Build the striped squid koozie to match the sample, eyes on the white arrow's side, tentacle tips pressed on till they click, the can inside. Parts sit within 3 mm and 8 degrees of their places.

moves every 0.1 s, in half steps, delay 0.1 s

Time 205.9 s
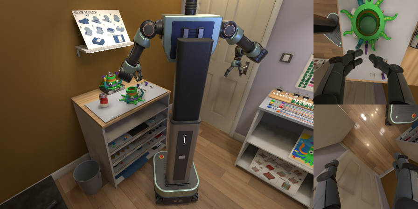C534 R685652600500600500400500493126t500425646i512574647m488574647e679580521 L462652578502600497428504569014t500516645i512485647m488485647e452610502

R464536460
R472528467
R481518477
R488510487
R494502493
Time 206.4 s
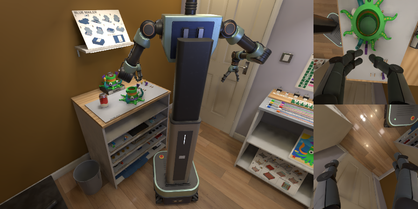C534 R679659592500600500400500493126t500425646i512574647m488574647e680579516 L462652578502600497428504569014t500516645i512485647m488485647e452610502

hold
hold
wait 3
R499496497
hold
hold
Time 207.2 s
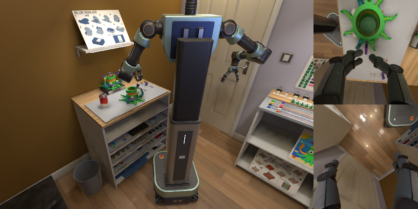C534 R679659592500600500400500493126t500425646i512574647m488574647e680579516 L462652578502600497428504569014t500516645i512485647m488485647e452610502

hold
B500500502
B500500506
B500500513
B500500521
B500500529
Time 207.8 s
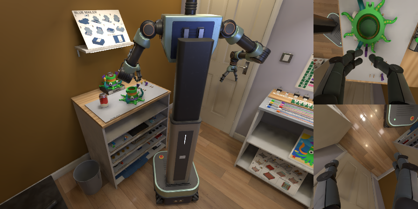C534 R675659597500600500401500489126t500425646i512574647m488574647e679579520 L459652574503600497425504567014t500516645i512485647m488485647e452610499

B500500536
B500500542
B500500548
B500500553
B500500560
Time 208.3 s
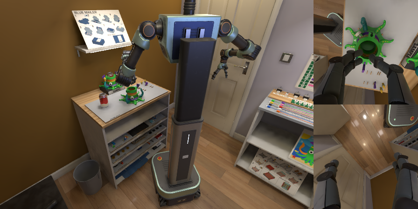C534 R655659616500600500404500473126t500425646i512574647m488574647e672579542 L446652557503600497415504553014t500516645i512485647m488485647e452610481

B500500563
B500500568
B500500574
B500500576
B500500578
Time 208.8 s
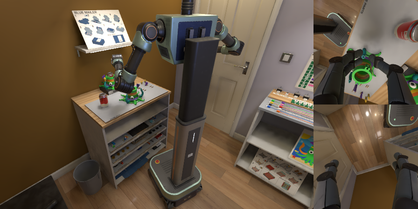C534 R619659639500600500414500448126t500425646i512574647m488574647e655579571 L432652527504600498404504529014t500516645i512485647m488485647e458610456

B500500581
B500500581
B500500583
B500500581
B500500581
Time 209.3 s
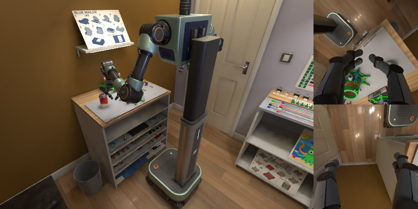C534 R570659652500600500435500424126t500425646i512574647m488574647e625579599 L427652489504600500400504498014t500516645i512485647m488485647e473610428

B500500583
B500500579
B500500577
B500500575
B500500571
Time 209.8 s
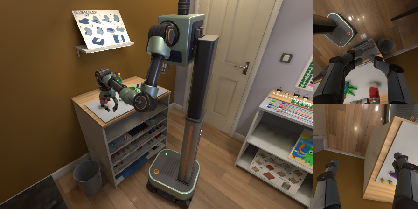C534 R521659650500600500460500408126t500425646i512574647m488574647e590579616 L433652452504600501405504468014t500516645i512485647m488485647e496610408

B500500567
B500500561
B500500556
B500500549
B500500545
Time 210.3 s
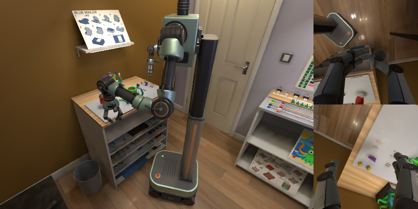C534 R486659639500600500482500402126t500425646i512574647m488574647e560579622 L445652426504600502415504448014t500516645i512485647m488485647e516610397

B500499539
B500499530
B500500524
B500501517
B500500510
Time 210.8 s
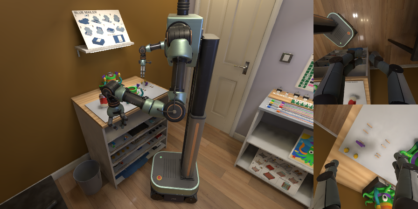C534 R470659631500600500493500400126t500425646i512574647m488574647e546579622 L453652415504600502421504439014t500516645i512485647m488485647e527610394

hold
hold
hold
hold
hold
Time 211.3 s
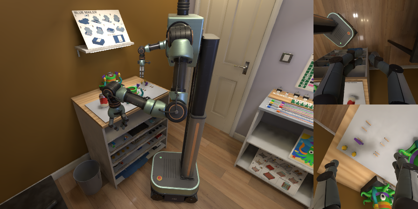C534 R469659631500600500493500400126t500425646i512574647m488574647e545579622 L454652414504600502422504438014t500516645i512485647m488485647e527610394

hold
R504502500500510500500t500507500i500494500m500494500
R507508503500522500500t500512500i500488500m500488500
R511514504500540500500t500511500i500489500m500489500
R512518507500560500500t500509499i500490499m500490499
R514520508500576500500t500507500i500489500m500489500
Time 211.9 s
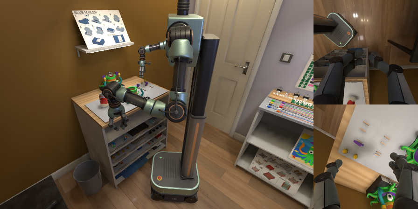C534 R471662632500600499471500404108t500437646i512562647m488562647e546580621 L454652414504600502422504438014t500516645i512485647m488485647e527610394

R514522508502588501500t500506500i500489500m500489500
R512520507502590501500t500506500i500488500m500488500
R512518507499592502500t500506500i500489500m500489500
R512518507499596502500t500507500i500489500m500489500
R514520508500594500500t500508500i500488500m500488500
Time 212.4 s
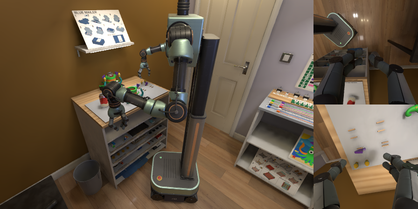C534 R474668634500600500409499458082t500446646i512546647m488546647e547582620 L454652414504600502422504438014t500516645i512485647m488485647e527610394

R514520508500592500500t500509500i500488500m500488500
R512518507500592500500t500509500i500488500m500488500
R513520505500588500500t500509500i500488500m500488500
R513520505500580500500t500509500i500488500m500488500
R512518507502566501500t500512500i500488500m500488500
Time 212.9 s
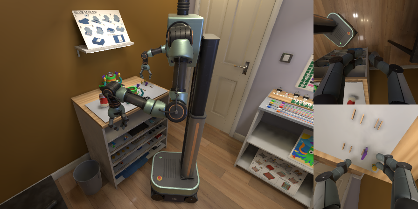C534 R477674636500600500409500541052t500459646i512528647m488528647e548585618 L454652414504600502422504438014t500516645i512485647m488485647e527610394

R510518506502552501500t500512500i500494500m500494500
R509514504500532500500t500512500i500495500m500495500
R506510502500516500500t500513500
R503504499500506500500t500506498i500493498m500493498
R503500499500502500500t500503500i500499500m500499500
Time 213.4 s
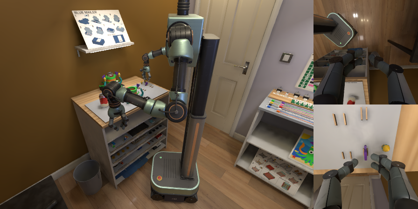C534 R479678638500600500428500570025t500477646i512519647m488519647e548587616 L454652414504600502422504438014t500516645i512485647m488485647e527610394

Rt500506498i500496499m500496499
Rt500513496i500492497m500492497
R501500498t500501500i500500499m500500499
R501510498t500498502i500504501m500504501
R503520499
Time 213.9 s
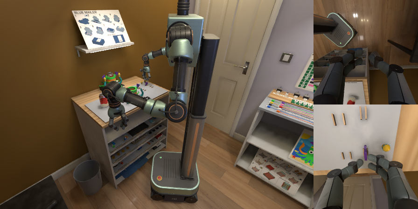C534 R479679638500600500429500570011t500485644i512513645m488513645e548589615 L454652414504600502422504438014t500516645i512485647m488485647e527610394

R503530499t500498501
R503534499
R501528498
R503516499
hold
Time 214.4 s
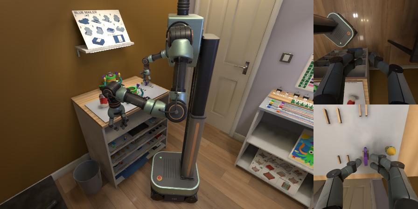C534 R479687638500600500429500570019t500481646i512518646m488518646e545594611 L454652414504600502422504438014t500516645i512485647m488485647e527610394

hold
hold
Rt500505500i500495500m500495500
hold
Rt500505500
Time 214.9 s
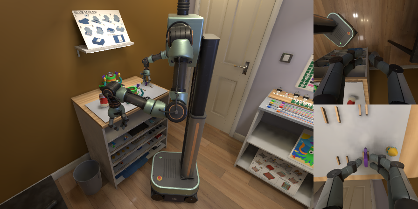C534 R479687638500600500429500570013t500484646i512515647m488515647e545594611 L454652414504600502422504438014t500516645i512485647m488485647e527610394

Rt500505500i500495500m500495500
Rt500505500i500495500m500495500
Rt500505500i500495500m500495500
Rt500501500i500499500m500499500
Rt500507497i500495498m500495498
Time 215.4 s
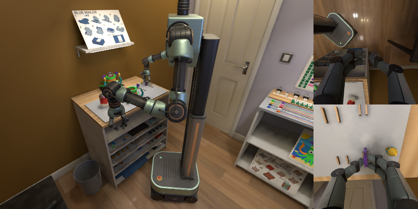C534 R479687638500600500429500570005t500488646i512511647m488511647e545594611 L454652414504600502422504438014t500516645i512485647m488485647e527610394

Rt500513493i500491495m500491495
Rt500517491i500487494m500487494
hold
hold
R501494498
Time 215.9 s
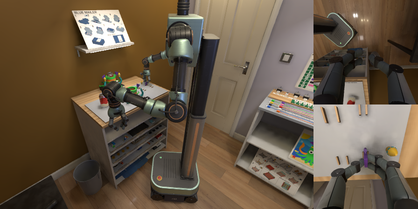C534 R479687638500600500429500570002t500490645i512510646m488510646e545594611 L454652414504600502422504438014t500516645i512485647m488485647e527610394

R501484498
R503464499
R502440501500498500500
R502414501502492501500
R499398497503484499500
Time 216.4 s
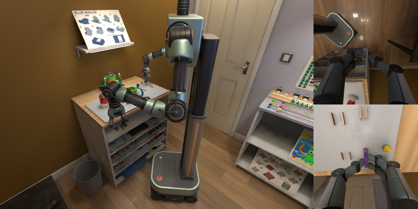C534 R479675638500600501427499568002t500490645i512510646m488510646e549584619 L454652414504600502422504438014t500516645i512485647m488485647e527610394

R485406483501468496500
R465426469501452496500
R443456454506436496500
R426482443508426497500
R423492439507420498500
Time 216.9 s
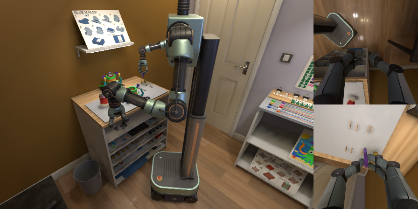C534 R467659629501600506403500525002t500490645i512510646m488510646e544584619 L454652414504600502422504438014t500516645i512485647m488485647e527610394

R427494441509418499500
R435496442510420502500
R439496442509418504500
R446496440509416504500
R451496438509418506500
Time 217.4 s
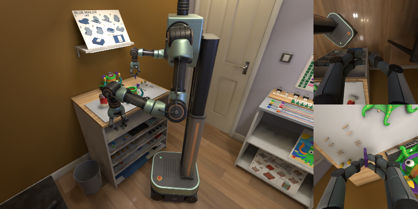C534 R448658613492599512414499449002t500490645i512510646m488510646e532603601 L454652414504600502422504438014t500516645i512485647m488485647e527610394

R457496434508420507500
R464496432506420507500
R471496426505416509500
R478496425503418508500
R487498419501418509500
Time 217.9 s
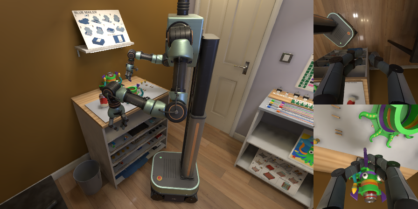C534 R438657594478597505474500403002t500490645i512510646m488510646e530611589 L454652414504600502422504438014t500516645i512485647m488485647e527610394

R493496415501418509500
R500496414499420508500
R502496408497420507500
R503498411497428507500
R504496418497440507500
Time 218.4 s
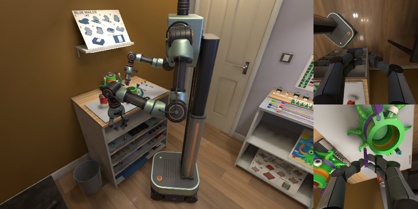C534 R437657569474595485547499412002t500490645i512510646m488510646e530616576 L454652414504600502422504438014t500516645i512485647m488485647e527610394

R504496431496454505500
R504498441497464503500
R502500456497474501500
R504500469498484499500
R503502482498492499500
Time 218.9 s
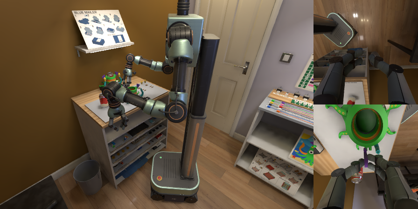C534 R438657554478594476572499430002t500490645i512510646m488510646e528619565 L454652414504600502422504438014t500516645i512485647m488485647e527610394

R504504491
R501502496
hold
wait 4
R504498501
hold
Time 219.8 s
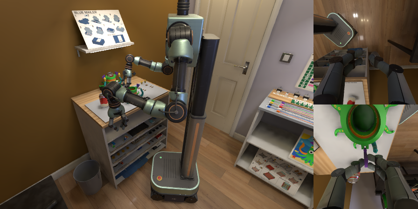C534 R438657552478594475572498431002t500490645i512510646m488510646e528619564 L454652414504600502422504438014t500516645i512485647m488485647e527610394

R504498501502498501500
hold
Rt500515493i500487494m500487494
R502500501498500499500
R501502503496500499500
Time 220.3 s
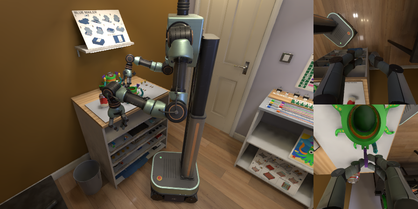C534 R438657552478594475573499432002t500490645i512510646m488510646e528619564 L454652414504600502422504438014t500516645i512485647m488485647e527610394

R501504503495498496500
R501504503
R500504500498498499500
hold
R503502499
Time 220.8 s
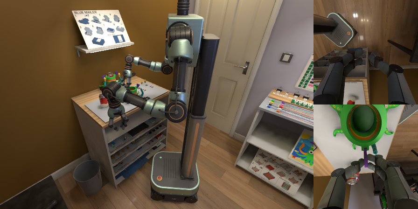C534 R438659553481594472574495433002t500490645i512510646m488510646e527619565 L453652414504600502422504438014t500516645i512485647m488485647e527610394

hold
R502502501503500497500
R499504497510500491500
R496504494513500488500
R497502497510500491500
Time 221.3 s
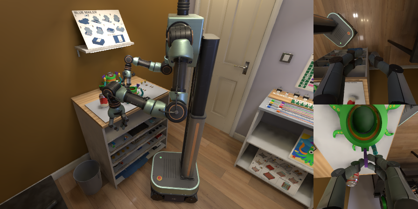C534 R437660552485596477574495433002t500490645i512510646m488510646e523619560 L454652414504600502422504438014t500516645i512485647m488485647e527610394

hold
R504498501
hold
hold
hold
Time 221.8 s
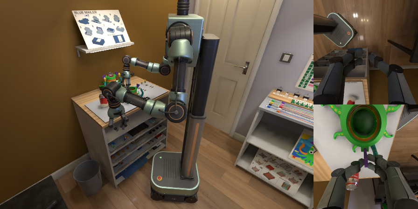C534 R437660552487597480574495432002t500490645i512510646m488510646e523619559 L454652414504600502422504438014t500516645i512485647m488485647e527610394

R500500500501500498500
R497504497510502491500
R496508494517502483500
R495510491521500480500
R495508491517498483500
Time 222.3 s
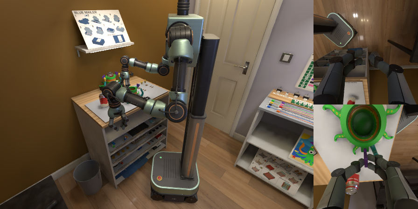C534 R436662551496599488573495431002t500490645i512510646m488510646e516617552 L454652414504600502422504438014t500516645i512485647m488485647e527610394

R498508493513500488500
R501506498509500493500
R502504501
R502504501
hold
